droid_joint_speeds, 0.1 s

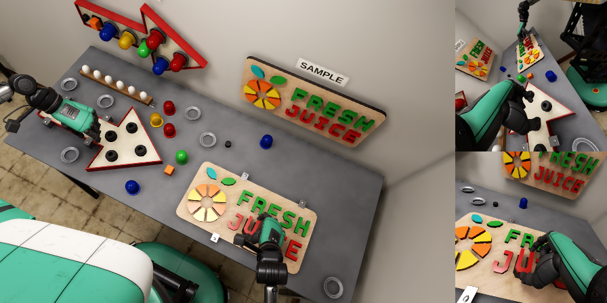R joints -25 35 5 139 28 -61 40, 363 -210 46, 7 35 -93, 99 -15 2, 32, tips 15 14 124, 15 77 125, 7 45 63, -10 43 56, -22 42 51. L joints 81 95 -86 110 124 -68 -75, 362 348 142, 0 0 -100, -16 99 0, 22, tips 15 -21 124, 15 -73 126, 6 -43 74, -10 -40 66, -21 -39 59. Torso joints 286. Base. Camera 158 -150 960, 39 12 -91, 43 -90 7

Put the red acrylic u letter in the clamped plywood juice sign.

[-0.03, 0.00, 0.01, 0.01, -0.01, 0.02, 0.00, 0.82, 0.000, 0.000, 0.000, 0.000, 0.000, 0.000, 0.000, 0.000, 0.000, 0.000, 0.000, 0.000, 0.000, 0.000, 0.000, 0.00, 0.01, 0.00, 0.01, 0.00, 0.00, 0.00, 0.77, 0.000, 0.000, 0.000, 0.000, 0.000, 0.000, 0.000, 0.000, 0.000, 0.000, 0.000, 0.000, 0.000, 0.000, 0.000, 0.000, 0.000, 0.000, 0.00]
